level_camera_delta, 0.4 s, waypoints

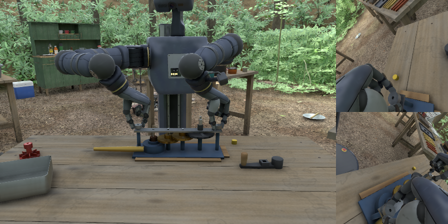R -101 263 784, 0 100 0, 88 -1 47, 9, tips 15 30 124, 15 63 125, 7 44 63, -10 42 56, -22 42 51. L 159 265 773, 1 100 0, -80 1 -60, 9, tips 15 -30 124, 16 -64 125, 7 -44 63, -10 -43 56, -22 -42 51. Base. Camera 360, 0 27 96, 100 1 0

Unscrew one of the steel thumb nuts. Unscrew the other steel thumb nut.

R500500501500537501503t500497500i500503500m500500500r500499500l500500500 L500500501500537501503t500502500i500497500m500500500r500500500l501501500 B500500500
